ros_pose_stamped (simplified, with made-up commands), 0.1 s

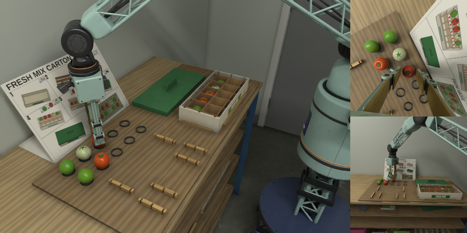R 773 631 72, 0 0 -100, 82 -58 0, 55. Base. Camera 161 1184 695, 39 -72 -58, -88 -48 1
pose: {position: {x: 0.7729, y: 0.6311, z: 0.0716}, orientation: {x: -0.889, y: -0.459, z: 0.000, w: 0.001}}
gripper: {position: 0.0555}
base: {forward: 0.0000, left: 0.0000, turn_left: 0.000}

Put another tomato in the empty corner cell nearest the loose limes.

pose: {position: {x: 0.7729, y: 0.6312, z: 0.0715}, orientation: {x: -0.888, y: -0.459, z: 0.001, w: 0.001}}
gripper: {position: 0.0363}
base: {forward: -0.0001, left: 0.0000, turn_left: 0.000}
